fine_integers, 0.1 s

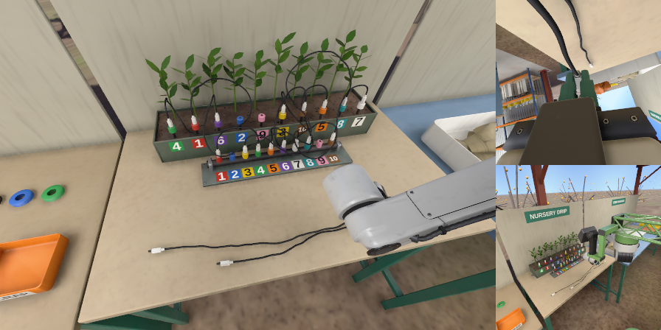R 665 -195 79, -3 -72 -69, 98 -17 13, 11. Base. Head -12 50. Camera 517 179 535, 63 -13 -77, -21 -98 0
66464,-19537,7914,19131,15170,-6877,1112,0,0,0,-2086,8724

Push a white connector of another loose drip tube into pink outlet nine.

67936,-19385,10633,20706,14272,-5612,1,7,5,4,-2083,8723
